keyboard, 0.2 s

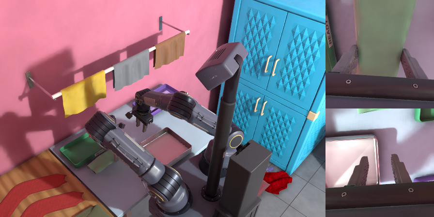R -92 1179 1236, -9 99 11, -70 -14 70, 39. L -239 1256 1111, 0 100 0, 70 0 -72, 72. Base. Camera 1351, 1 65 76, 100 -2 0

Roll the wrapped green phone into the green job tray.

L> a1 f1 w2 x6
